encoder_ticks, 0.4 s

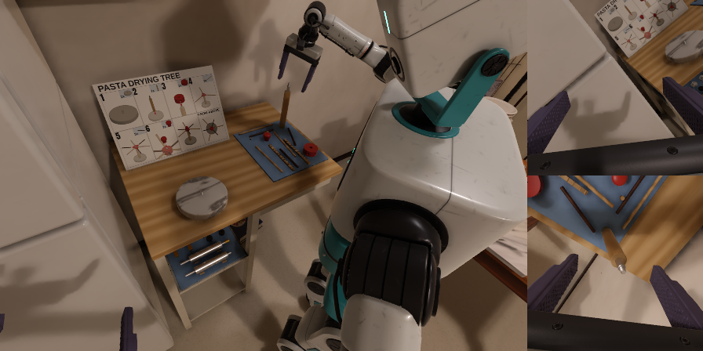R joints 64 71 -43 90 -107 103 -77, 480 -511 237, 18 -10 -98, 98 -3 18, 100. L joints -22 47 64 107 113 -85 106, 383 460 317, 74 -58 -33, -67 -61 -43, 128. Torso joints 395. Base. Camera 143 439 716, 28 -64 -72, -88 -48 9
2771,2857,1561,3070,826,3219,1172,100,1798,2577,2778,3265,3335,1085,3251,128,395,0,0,2048

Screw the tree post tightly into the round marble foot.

2771,2843,1554,3044,819,3220,1157,89,1799,2578,2776,3265,3334,1086,3251,128,395,0,0,2048
